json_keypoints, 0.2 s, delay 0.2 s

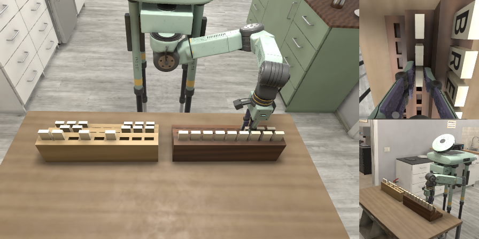R 592 295 92, 0 0 -100, 100 0 0, 18. Base. Camera 1135 -19 742, -67 8 -74, 4 100 7
{"arm": {"points": [592.4, 295.2, 212.3, 573.0, 295.3, 92.3, 611.2, 295.5, 92.2]}, "base": [0.0, 0.0, 0.000]}

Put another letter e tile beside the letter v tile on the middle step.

{"arm": {"points": [592.5, 294.1, 235.8, 573.2, 294.0, 115.8, 611.5, 294.2, 115.8]}, "base": [-0.1, -0.1, 0.000]}
